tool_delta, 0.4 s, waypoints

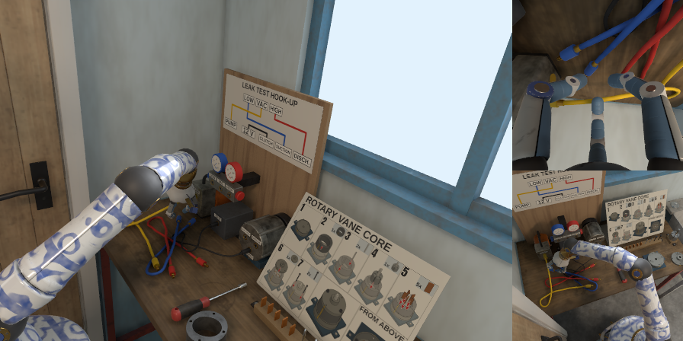R -204 662 1087, -16 90 39, -98 -11 -15, 33, tips 0 -24 147, 21 12 147, -21 12 147. Base. Camera 1536, 4 41 91, 99 -10 0

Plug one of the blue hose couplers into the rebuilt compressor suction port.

R508498518499500499501t500500500i500501500m500500500 B500500500
